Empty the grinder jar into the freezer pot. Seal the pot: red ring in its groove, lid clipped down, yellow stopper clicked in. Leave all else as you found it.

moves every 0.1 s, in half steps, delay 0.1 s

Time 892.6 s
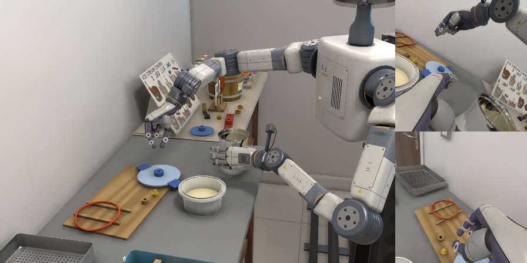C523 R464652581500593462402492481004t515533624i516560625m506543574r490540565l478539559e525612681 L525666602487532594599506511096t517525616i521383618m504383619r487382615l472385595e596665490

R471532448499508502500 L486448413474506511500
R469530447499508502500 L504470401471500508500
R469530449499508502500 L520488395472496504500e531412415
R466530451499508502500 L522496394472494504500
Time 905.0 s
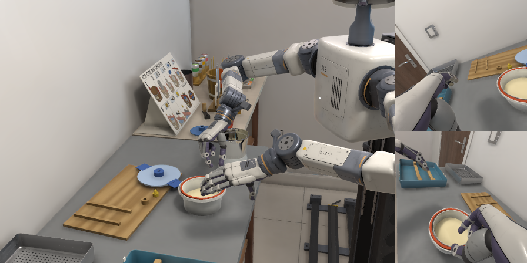C523 R510666576511592463414490450011t515528625i515566625m507543573r490541566l478539559e534622690 L517660519468593521595530509096t515524617i521383618m504383619r487382615l472385595e610610449

hold
R480502511507498504500t500488500i500512500
R460502524514494510500t500487500i500513500
R439504537521490514500
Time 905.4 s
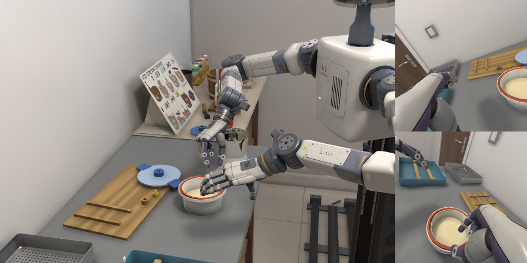C523 R508666578509594466414490449021t515522625i515572625m507543574r490541566l478539559e533621690 L517660519468593521595530509096t515524617i521383618m504383619r487382615l472385595e610610449

R427506543526486518500
R420506546529486521500
R420506547529486521500
R421508548529486521500
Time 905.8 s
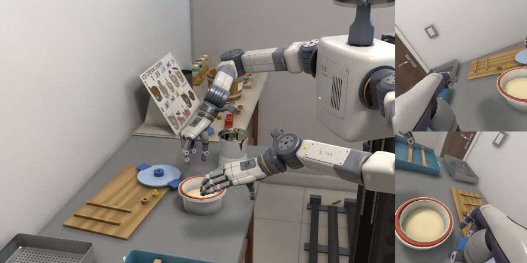C523 R492667587499599484421489440030t515515625i515579625m506543574r490541566l478539559e532615690 L517660519468593521595530509096t515524617i521383618m504383619r487382615l472385595e610610449

R420508547529486521500
R420508546529486521500
R418510545527488520500
R419518543527488520500
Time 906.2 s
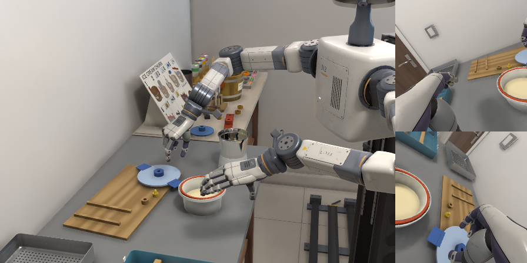C523 R475669598485599504429492430031t515515625i515579625m506543574r490541566l478539559e531612689 L517660519468593521595530509096t515524617i521383618m504383619r487382615l472385595e610610449

R427528537524488517500
R452538523515492513500
R481540507
R499528502
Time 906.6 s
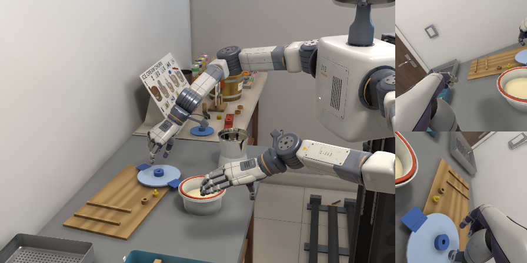C523 R462675604474595516435495424031t515515625i515579625m506543574r490541566l478539559e529612686 L517660519468593521595530509096t515524617i521383618m504383619r487382615l472385595e610610449

R502512501
hold
hold
hold
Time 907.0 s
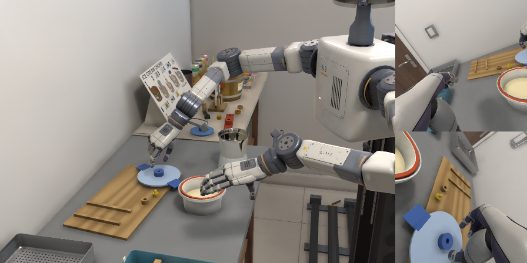C523 R462678604473595516435495424031t515515625i515579625m506543574r490541566l478539559e529614686 L517660519468593521595530509096t515524617i521383618m504383619r487382615l472385595e610610449

R500512500
R498526501
R498534501
R498536501
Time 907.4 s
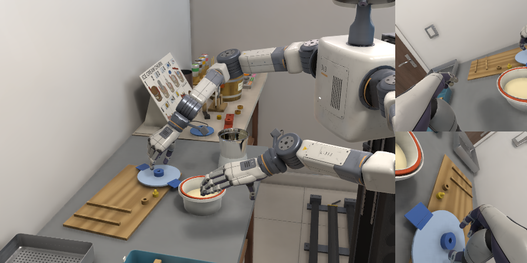C523 R461681605473595516435495424031t515515625i515579625m506543574r490541566l478539559e529615685 L517660519468593521595530509096t515524617i521383618m504383619r487382615l472385595e610610449

R498532499e498508493
R500524500
R498510499
R500506500
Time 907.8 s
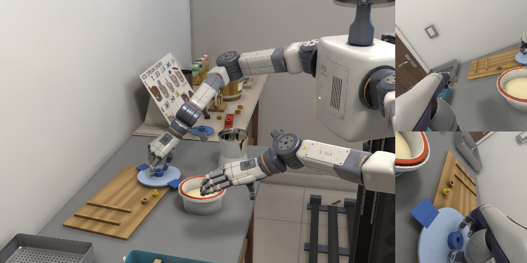C523 R461687605473595516435495424031t515515625i515579625m506543574r490541566l478539559e528617684 L517660519468593521595530509096t515524617i521383618m504383619r487382615l472385595e610610449

hold
hold
hold
Rt500507500i500495500
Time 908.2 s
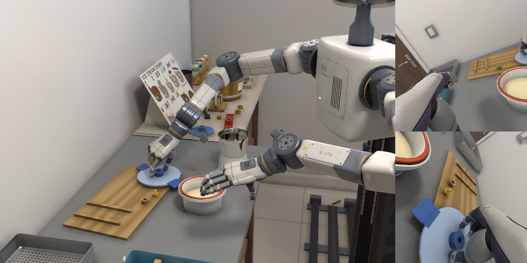C523 R461688605473595516435495424031t515515625i515579625m506543574r490541566l478539559e528617684 L517660519468593521595530509096t515524617i521383618m504383619r487382615l472385595e610610449

hold
Rt500506500
Rt500505500i500496500
Rt500505500i500496500
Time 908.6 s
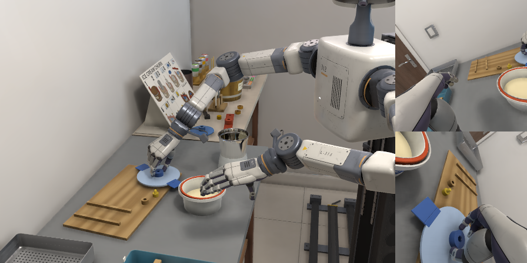C523 R461687605473595516435495424022t515522625i515574625m506543574r490541566l478539559e528617684 L517660519468593521595530509096t515524617i521383618m504383619r487382615l472385595e610610449

Rt500505500i500496500
Rt500504499
Rt501512497i501488498m500500498r500500498l501500498
Rt501520494i502480495m500500497r500500497
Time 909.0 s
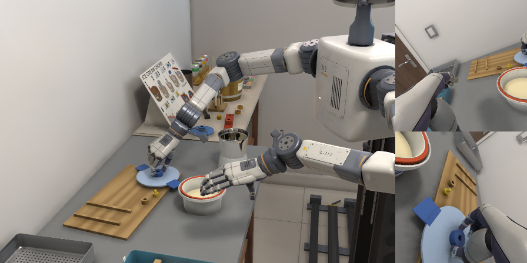C523 R461687605473595516435495424018t515525625i515572626m507543574r490541566l478539559e528617684 L517660519468593521595530509096t515524617i521383618m504383619r487382615l472385595e610610449

Rt502522493i503477493m500500497r500500497l501500497
R500488500t501524492i503476492m500500497r500500497
R500468500m500500497r500500497l501500498
R502442499t501520494i502479494m500500497r500500497l500501498
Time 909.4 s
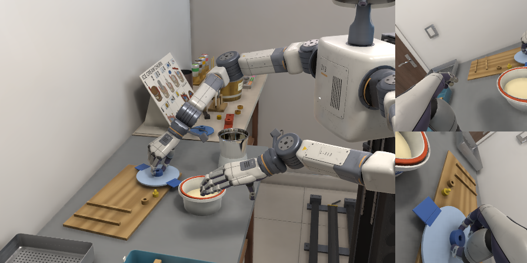C523 R461686605473595516435495424015t515526624i515570625m507543570r490540562l479539556e528617684 L517660519468593521595530509096t515524617i521383618m504383619r487382615l472385595e610610449

R508422494502504501500t501513497i502487497m500500497r500500497l500500498
R521416479502510501500t501515496i502485496m500500497l500500498
R541422460500518500500t502518495i503483496m500500497r500501497l500501498
R559438442500524500500t502521494i503480495m500500497l500501498
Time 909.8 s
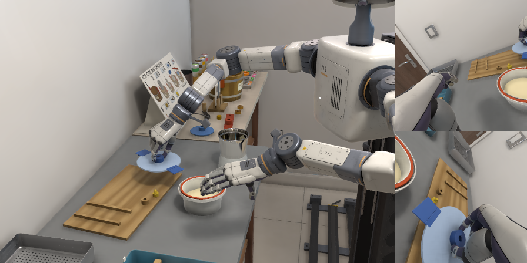C523 R464671602474595518431495428016t515526624i515570625m507543566r490540559l479540553e528611685 L517660519468593521595530509096t515524617i521383618m504383619r487382615l472385595e610610449

R568456430500528500500t502523493i503478494m500501498r500501498
R570474424501524498500t502526492i503475492r500501499l500501499
R569492420501518498500t502526491m500501499r500501499
R565506421500514500500r500501499
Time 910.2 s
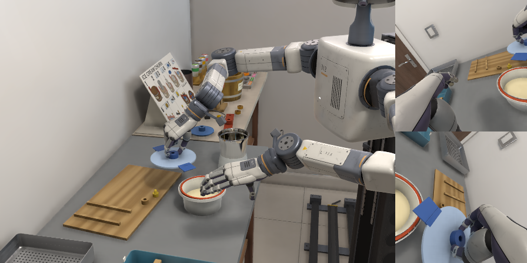C523 R478663588478595522420495441016t515526624i514570625m507544563r490542557l478541551e523610676 L517660519468593521595530509096t515524617i521383618m504383619r487382615l472385595e610610449

R567514420500512500500r499501499
R565514421502510501500
R563514420502510501500
R555514433501508498500
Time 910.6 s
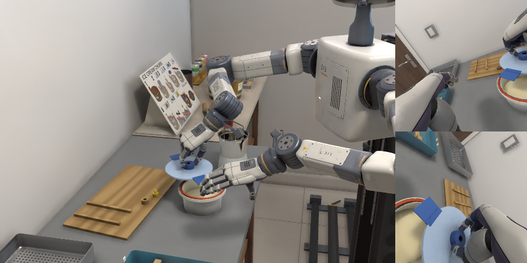C523 R492665572479595524415495448016t515527624i514570625m507545563r489543556l478542551e517614659 L517660519468593521595530509096t515524617i521383618m504383619r487382615l472385595e610610449

R540510449500506500500
R523506471500504500500
hold
R502500499
